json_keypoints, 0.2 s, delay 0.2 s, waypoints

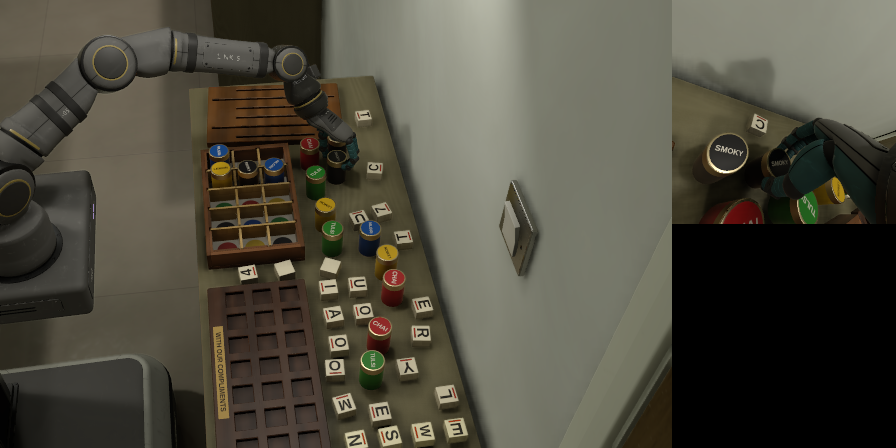R 642 140 56, 0 0 -100, 76 -65 0, 34, tips 13 14 104, 18 61 105, 3 60 105. Base. Camera 409 -987 1139, 14 66 -74, 98 -17 3
{"arm": {"points": [642.9, 139.8, 175.7, 622.0, 157.7, 55.8, 662.9, 122.3, 55.6], "thumb": [12.7, 14.1, 104.5], "index": [18.0, 61.2, 105.4], "middle": [3.2, 60.4, 105.2]}, "base": [0.0, 0.0, 0.000]}

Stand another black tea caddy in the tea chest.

{"arm": {"points": [636.4, 137.6, 227.2, 622.6, 150.3, 107.1, 651.4, 125.3, 107.2], "thumb": [13.8, 26.5, 102.7], "index": [17.0, 54.2, 104.4], "middle": [3.1, 56.5, 104.2]}, "base": [-0.5, -0.7, 0.000]}
